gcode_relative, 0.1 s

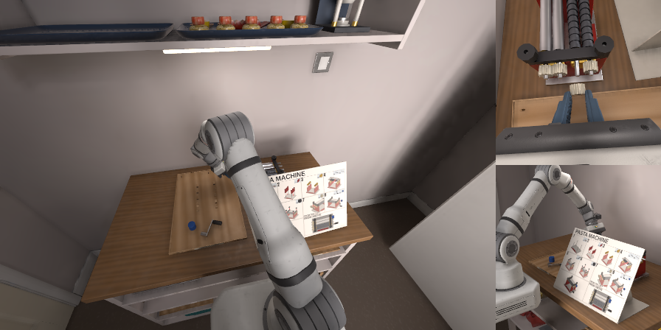R 642 96 968, 1 -53 -85, -100 -2 0, 21. Base. Camera 6 135 1608, 73 -14 -67, -18 -98 0

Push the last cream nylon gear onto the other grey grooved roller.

G91 G1 X0.2 Y-2.6 Z-0.1 A0.0 B0.0 C0.0 S0.5
